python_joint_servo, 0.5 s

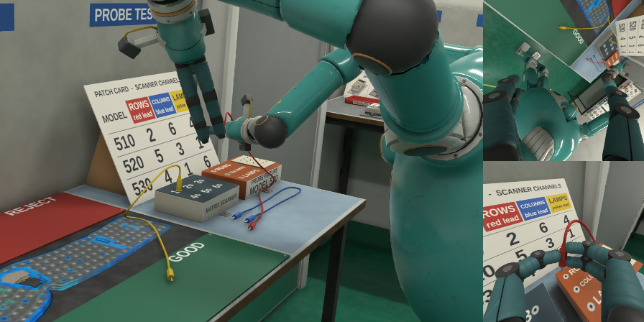R joints 108 31 -114 86 27 -89 -139, 680 -148 165, 87 -45 -22, -46 -89 -3, 4, tips 0 -12 129, 12 10 131, -12 9 130. L joints 82 128 -60 102 -29 91 -40, 307 422 367, 10 -56 -82, 71 -54 45, 126, tips 0 75 145, 12 -74 147, -12 -74 147. Torso joints 459. Base. Camera -291 1177 542, 55 -79 -27, -81 -58 8
right.servo_j([1.893, 0.543, -1.994, 1.502, 0.476, -1.545, -2.423])
right.gripper.move(0.004)
right.move_thumb(0.000, -0.012, 0.129)
right.move_index(0.012, 0.010, 0.131)
right.move_middle(-0.012, 0.009, 0.130)
left.servo_j([1.430, 2.243, -1.040, 1.775, -0.512, 1.594, -0.690])
left.gripper.move(0.126)
left.move_thumb(0.000, 0.075, 0.145)
left.move_index(0.012, -0.074, 0.147)
left.move_middle(-0.012, -0.074, 0.147)
torso.move(0.459)
base.move(0.000, 0.000, 0.000)

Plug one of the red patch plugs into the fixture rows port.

right.servo_j([1.728, 0.431, -2.141, 1.233, 0.228, -1.437, -2.360])
right.gripper.move(0.000)
right.move_thumb(0.000, -0.003, 0.124)
right.move_index(0.012, 0.003, 0.127)
right.move_middle(-0.012, 0.001, 0.126)
